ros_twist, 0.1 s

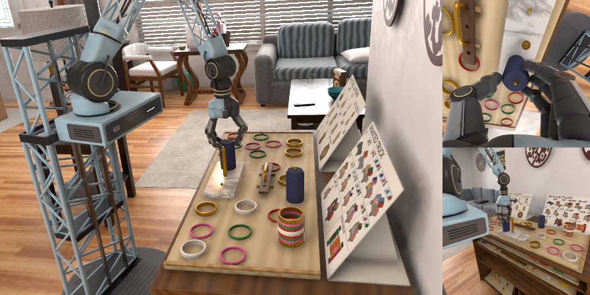R 447 214 140, 0 0 -100, -91 -41 0, 56, tips 0 -41 176, 30 22 178, 0 38 178, -30 23 178. Base. Camera 1045 -1046 723, -41 82 -40, 91 41 -7

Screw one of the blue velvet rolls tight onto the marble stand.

twist: {linear: {x: 0.001, y: -0.003, z: 0.033}, angular: {x: -0.01, y: 0.01, z: 0.07}}
gripper: {position: 0.057}
thumb: {thumb_x: 0.000, thumb_y: -0.015, thumb_z: 0.001}
index: {index_x: 0.000, index_y: 0.012, index_z: 0.002}
middle: {middle_x: 0.000, middle_y: 0.013, middle_z: 0.000}
ring: {ring_x: 0.000, ring_y: 0.016, ring_z: 0.003}
cmd_vel: {linear: {x: 0.000, y: 0.000}, angular: {z: 0.00}}
